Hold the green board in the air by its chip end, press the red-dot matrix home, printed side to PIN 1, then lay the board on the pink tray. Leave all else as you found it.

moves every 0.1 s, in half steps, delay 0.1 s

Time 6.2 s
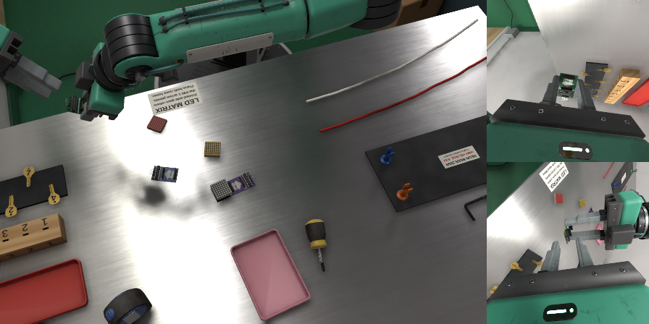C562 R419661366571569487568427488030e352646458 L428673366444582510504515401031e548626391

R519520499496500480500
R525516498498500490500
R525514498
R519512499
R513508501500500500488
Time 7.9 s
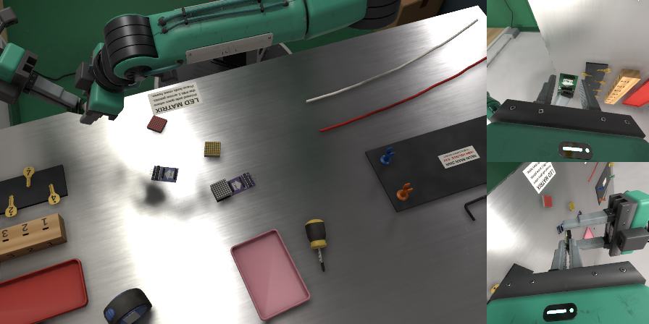C562 R425667365581557485557418490006e351657459 L428673366444582510504515401056e548626391

hold
L508502503
L522508506
L540516507500498500500e535504505
L557526511499492498500e551500509
L560530514498478494500e551488513
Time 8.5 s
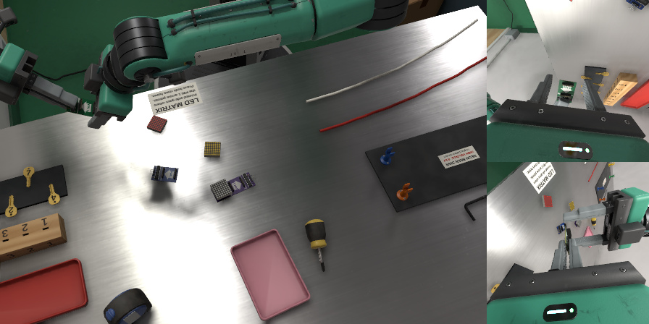C562 R425668365581557485556418490006e351657459 L434676367444582509505515401056e556626392

L550532516497460488500e532460519
L538532519497444482500e505440522
L530528520500436478500e479428522
L528528521502432478500
L531528522503430477500
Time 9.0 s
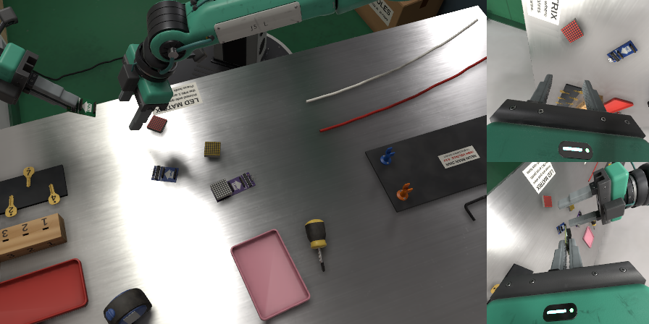C562 R425667365581557485557418490006e351657459 L446685371458589485550509414056e557610398

L532528524506430478500e440446518
L530526524509432481500e439458515
L524520522509444485500e451476507
L518516518509460490500e464490502
L511508511506476493500
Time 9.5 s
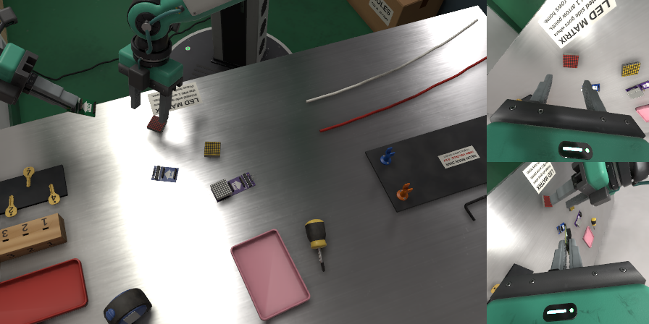C562 R425667365581557485556418490006e351657459 L454692377487596475590501456056e545599402

L506502504
hold
hold
hold
L498514505
